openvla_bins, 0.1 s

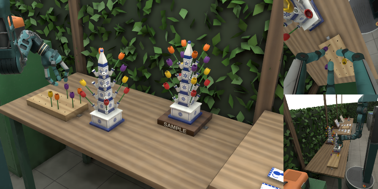R -394 -69 1541, 25 83 49, -96 16 21, 36, tips 0 -26 153, 22 13 153, -23 13 153. Base. Camera 836, -1 -89 -45

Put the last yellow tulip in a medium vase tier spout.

113 134 143 124 113 133 61 128 128 128 128 128 128 128 128 128 128 128 128
